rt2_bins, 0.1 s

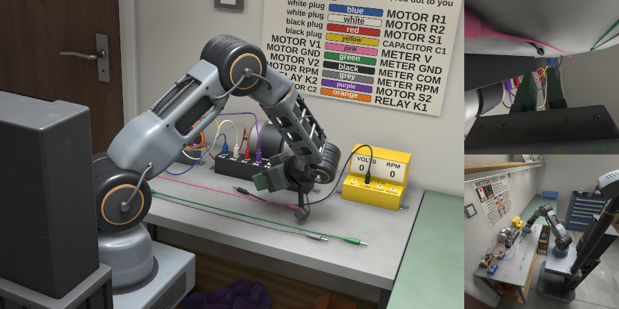R 496 -110 857, 22 82 -53, -97 26 0, 18. Base. Camera -679 -585 1492, 82 39 -41, 44 -90 3

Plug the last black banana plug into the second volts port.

0 131 138 125 128 128 129 213 128 128 128
